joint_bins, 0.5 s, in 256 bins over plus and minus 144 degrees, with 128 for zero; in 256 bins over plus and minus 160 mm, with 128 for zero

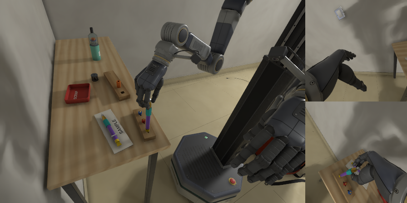R joints -40 32 16 88 0 -81 -13, 512 61 957, 3 1 -100, 80 60 3, 24, tips 14 28 124, 24 67 126, 6 66 126, -10 41 66, -21 39 59. L joints 33 -1 -1 141 9 -87 11, 377 331 1044, 34 -7 -94, -78 -58 -24, 96, tips 15 12 123, 21 -106 124, 4 -106 125, -13 -107 122, -28 -104 102. Torso joints 644. Base. Camera 629 454 1323, -23 -71 -66, -97 25 7

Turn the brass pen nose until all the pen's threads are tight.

140 142 125 104 152 111 78 62 128 128 128 128 128 128 128 128 128 128 128 128 128 128 128 128 128 128 128 128 128 128 255 128 128 128 128 128 128 128 128 128 128 128 128 128 128 128 128 128 128 128
